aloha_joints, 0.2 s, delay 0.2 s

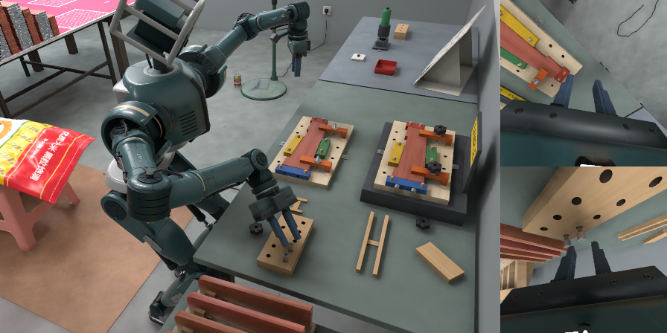R joints 106 53 -115 123 -132 88 -70, 496 -293 850, 58 -41 -70, 58 81 1, 28. L joints 134 77 -106 111 -71 112 -119, 350 379 991, 0 0 -100, -41 91 0, 34. Torso joints 251. Base. Camera 643 -985 1605, -27 75 -60, 95 31 -3
[2.342, 1.350, -1.853, 1.943, -1.236, 1.947, -2.084, 0.31, 1.851, 0.931, -2.003, 2.143, -2.308, 1.537, -1.224, 0.25, 0.251, 0.000, 0.000, 0.000]

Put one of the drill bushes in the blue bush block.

[2.341, 1.350, -1.853, 1.943, -1.236, 1.947, -2.084, 0.31, 1.818, 0.919, -2.018, 2.133, -2.340, 1.529, -1.203, 0.00, 0.251, 0.000, 0.000, 0.000]
